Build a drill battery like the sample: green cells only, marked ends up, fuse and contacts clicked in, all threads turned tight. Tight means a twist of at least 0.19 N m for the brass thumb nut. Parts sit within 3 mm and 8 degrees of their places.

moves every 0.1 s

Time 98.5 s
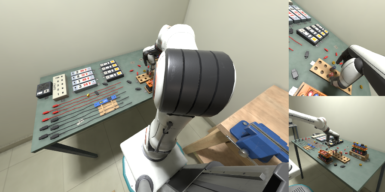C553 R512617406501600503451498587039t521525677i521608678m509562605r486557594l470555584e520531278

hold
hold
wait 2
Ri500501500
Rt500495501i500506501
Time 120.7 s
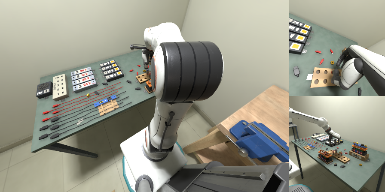C553 R505622416499600494496506600004t525548654i525586657m509562605r486557594l470555585e520531287

R477503549504514490500
R476503551504515489500
R476503551503515489500
R477503551504514489500
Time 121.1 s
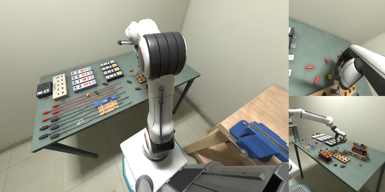C553 R497623435510599496516503599004t525548654i525586657m509562605r486557594l470555585e512537309

R481505548503513490500
R485505544503512491500
R492507544503511492500
R498508543503509493500
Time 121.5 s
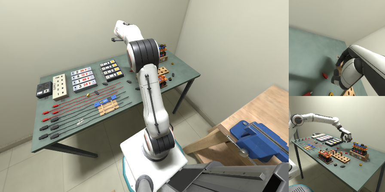C553 R490625457524597495537496593004t525548654i525586657m509562605r486557594l470555585e502551331

R508512542502507495500
R519516543
R531519540
R538519536
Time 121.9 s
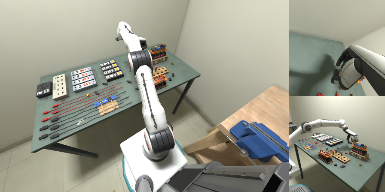C553 R498631475528596493543494590004t525548654i525586657m509562605r486557594l470555585e500570348

R540520531
R540523527
R535523520
R527522512
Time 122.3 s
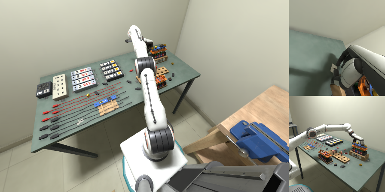C553 R513641487528596494543494590004t525548654i525586657m509562605r486557594l470555585e506583357

R517515505
R507507501
hold
hold
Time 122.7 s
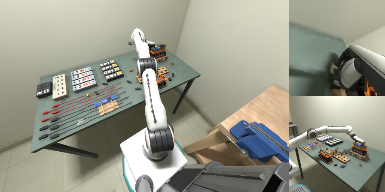C553 R518645488528596494542493590004t525548654i525586657m509562605r486557594l470555585e507583358

hold
hold
R500498499
R500498498
R500498498
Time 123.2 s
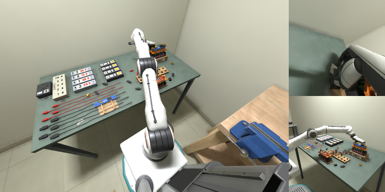C553 R518645488528596495542493590004t525548654i525586657m509562605r486557594l470555585e508583357

hold
hold
hold
R501499499
R504500498
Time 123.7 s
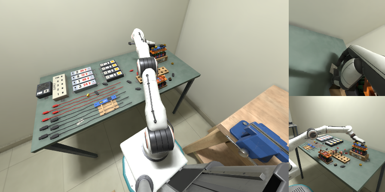C553 R518645488528596495542493590004t525548654i525586657m509562605r486557594l470555585e508583357

R505501498500501500500
R505501498500502500500
R504502498
R503503498
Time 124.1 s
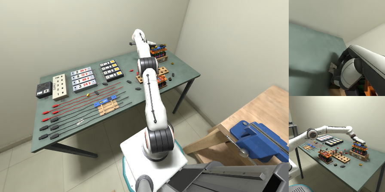C553 R520646488528596494544493590004t525548654i525586657m509562605r486557594l470555585e508582357

R501503499
R499503499
R499503499
R500503499
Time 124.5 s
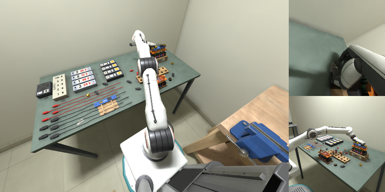C553 R520648488528596494544493590004t525548654i525586657m509562605r486557594l470555585e508583358

R500503499
R500499499
Rt499499501
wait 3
Rt500499501
hold
Rt500504500i500495500
hold
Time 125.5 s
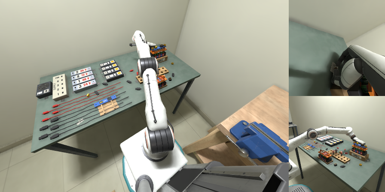C553 R520648488528596494544493590001t524550654i525583657m509562605r486557594l470555585e508583358

Rt500504500i500495500
Rt500503500i500495500
Rt500503500i501495500
Rt500503500i501495500
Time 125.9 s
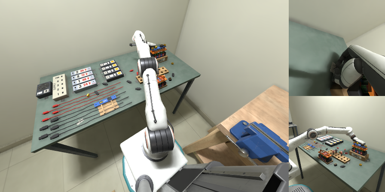C553 R520648488528596494544493590000t524554655i526578657m509562605r486557594l470555585e508583358

Rt500504500i500495500
Rt500500499i500499499
Rt500502498i500498498m500500498r500500498l501501498
Rt501504497i501496497m500499495r500500496l501501496
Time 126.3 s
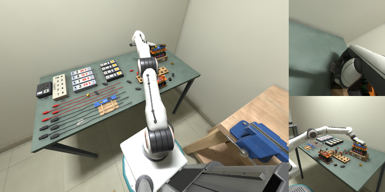C553 R520648488528596494544493590000t524555654i526576656m509562604r486557593l470556584e508583358

R498493498t501502499i501498499r500500496
R495483497i500499500m500500495r500500496l501500496
R485477493m500500495r500500496l500501497
R473478488t500501500m500500496r500500496l500501497
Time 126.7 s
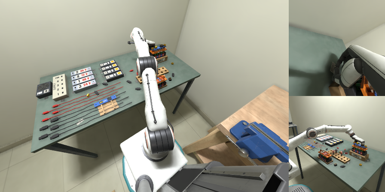C553 R515642486528596494544493590000t525555654i526576656m509562597r486557587l470557579e507581356

R464478481500499499500t500502500m500501497r499501497l500501497
R462475473500496499500m500501498
R469476467500493500500r499502498
R482481465499490500500t500502499i500498499m500500499
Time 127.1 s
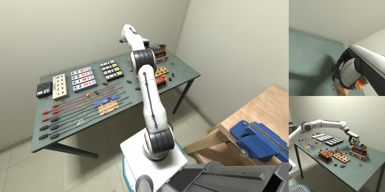C553 R501633475529596497537491593000t524555654i526576656m509562595r486558584l470558576e503567347

R489485464499488501500t500503499i500497499m500500498r500502498l500501499
R495486459499487501500t501504498i501496498m500501497r500501497l500501498
R501486454499487501500m500501496r500501497l500501497
R507488451499486501500t501505498i501496498r500501497
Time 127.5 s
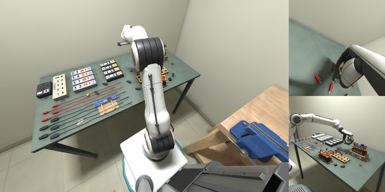C553 R500627457529596503517492598000t525556654i527575656m509563591r486560581l469559574e507547327

R513490449499484501500m500501498r500502498
R517491447499484501500i500495498l500500499
R520492447499484501500m500500499
R521493448498484500500
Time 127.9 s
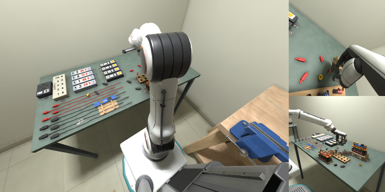C553 R506624435528596511492491599000t525556654i526575656m509564589r486561580l468559573e515535302

R523493448498484500500
R522492451499485501500
R519493458499487501500
R517494462498488500500
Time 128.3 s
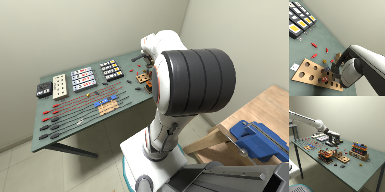C553 R514621416525595517471491595000t525556654i526575656m509564589r486561580l468559572e520531279

R515496468498490500500
R512496474498492501500
R507497485498495501500
R503498495
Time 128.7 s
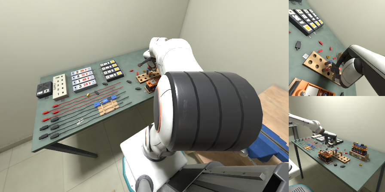C553 R518620406523596519461491592000t525556654i526575656m509564589r486561580l468559572e520532267

Rt500504498i501496498r499500499
Rt500502499i501497499
Ri501498499m500499502r500499502l501500501
Ri500498499m500499504r500499503l502499503
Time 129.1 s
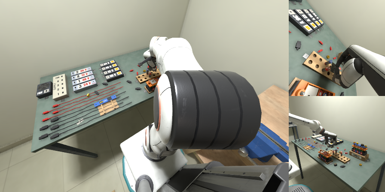C553 R518620406523596518461492592000t524556654i527575657m509563590r486560581l469559573e520532267

R501500501m500499504r500499503
Rm500500503r500499502l501499502
hold
hold
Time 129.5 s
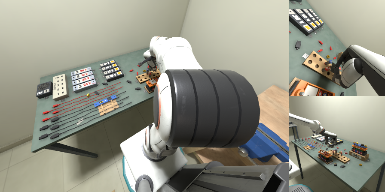C553 R518620407523596517461493592000t524556654i526575657m510563594r486560583l469557576e520532268

B496500500
R500500500 B485500500
B469501501
Rm500500501r500500501l501500501 B456502501
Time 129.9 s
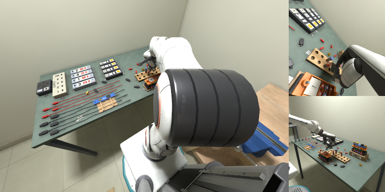C554 R515622403523596517460493591000t524556654i526575657m510563594r486559583l469557576e517533266

B452502501
B459501501
B472500501
hold
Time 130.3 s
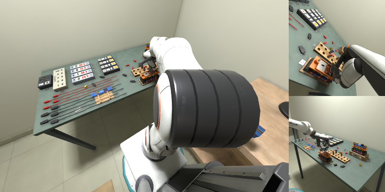C554 R515613403522596518461492592000t524556654i526575657m510563595r486560584l469557577e515525265

hold
hold
hold
hold
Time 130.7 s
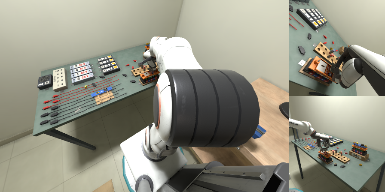C553 R514618407523596517461492592000t524556654i526575657m510563595r486560584l469557577e516529268

hold
hold
R501506499
R501512499
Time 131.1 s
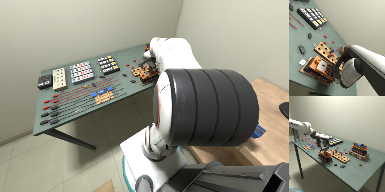C554 R515616403523596517461493592000t524556654i526575657m510563595r486560584l469557577e516525265

R501514499500501500500
R501511500
R500507499
hold
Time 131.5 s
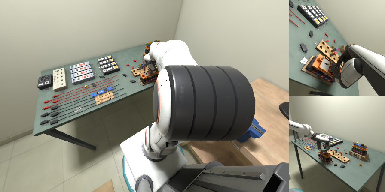C554 R515620403523596517462493592000t524556654i526575657m510563595r486560584l469557577e516525266

hold
hold
R501500501503499498500
R502501502506499495500
R502501501506500494500
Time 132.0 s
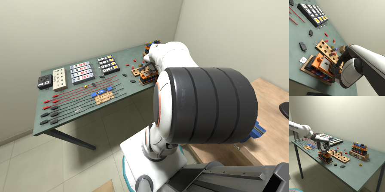C554 R515620403526594521461490592000t524556654i526575657m510563595r486560584l469557577e516525265

R500501499505500494500
R499502499503499496500
R499503499
R498502499
